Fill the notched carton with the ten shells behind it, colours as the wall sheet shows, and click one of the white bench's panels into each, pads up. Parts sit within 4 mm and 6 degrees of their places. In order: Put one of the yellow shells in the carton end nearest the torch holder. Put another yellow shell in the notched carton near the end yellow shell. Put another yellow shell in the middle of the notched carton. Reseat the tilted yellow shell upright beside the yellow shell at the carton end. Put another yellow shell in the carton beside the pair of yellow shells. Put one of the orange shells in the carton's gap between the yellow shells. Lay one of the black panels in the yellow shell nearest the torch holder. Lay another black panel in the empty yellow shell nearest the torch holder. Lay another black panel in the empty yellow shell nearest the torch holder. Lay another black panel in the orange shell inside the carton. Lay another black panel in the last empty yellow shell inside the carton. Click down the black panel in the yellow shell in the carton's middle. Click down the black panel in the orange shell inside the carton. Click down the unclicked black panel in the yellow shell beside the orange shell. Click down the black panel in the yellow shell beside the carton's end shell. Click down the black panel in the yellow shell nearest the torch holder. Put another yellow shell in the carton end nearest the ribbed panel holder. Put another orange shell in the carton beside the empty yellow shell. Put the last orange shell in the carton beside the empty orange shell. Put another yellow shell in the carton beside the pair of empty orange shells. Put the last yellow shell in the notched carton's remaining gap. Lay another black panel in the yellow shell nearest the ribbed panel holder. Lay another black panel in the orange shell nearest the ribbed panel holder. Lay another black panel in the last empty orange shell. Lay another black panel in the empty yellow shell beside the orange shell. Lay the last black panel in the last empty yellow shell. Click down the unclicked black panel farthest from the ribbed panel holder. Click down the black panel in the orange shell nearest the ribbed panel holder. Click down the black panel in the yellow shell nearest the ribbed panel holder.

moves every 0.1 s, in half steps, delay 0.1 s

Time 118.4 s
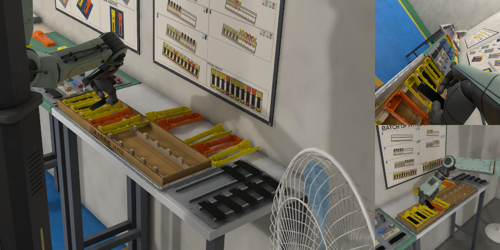C528 R444705680525594522440497580010t523535629i524575631m508553580r487550571e406635575

hold
hold
R496510500498492498500
R492520503496488496500
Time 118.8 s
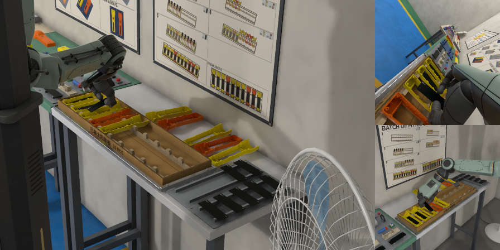C528 R444706681524594523439496579010t523535629i524575631m508553580r487550571e406635576

R494524502496492498500
R498524502
R500516500
hold
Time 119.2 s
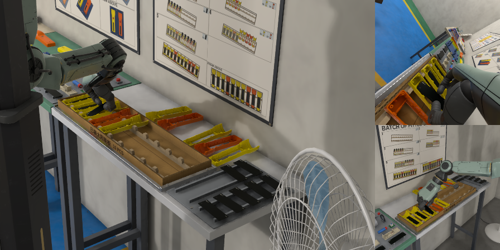C528 R443711681524594522435499576010t523535629i524575631m508553580r487550571e408635578

hold
R500500500
Ri500497499m500500501r500500501
Rt500501500i500499500r500500501
